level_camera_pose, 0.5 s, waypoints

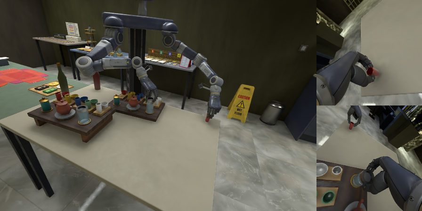R -14 426 844, 1 100 0, 78 0 -62, 45, tips 14 17 124, 24 78 125, 6 78 125, -10 42 56, -22 42 51. L 392 508 815, 0 100 0, 15 0 99, 20, tips 15 -28 124, 24 -63 125, 6 -63 125, -10 -42 56, -22 -42 51. Base. Camera 560, 4 49 87, 100 -9 0
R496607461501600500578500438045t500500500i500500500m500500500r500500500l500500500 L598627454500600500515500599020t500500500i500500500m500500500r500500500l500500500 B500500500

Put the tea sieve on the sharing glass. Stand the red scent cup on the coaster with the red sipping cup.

R496608461500600500578500438031t501514498i499492499m500494498 L598627454500600500515500599005t501487497i499506498m500506498
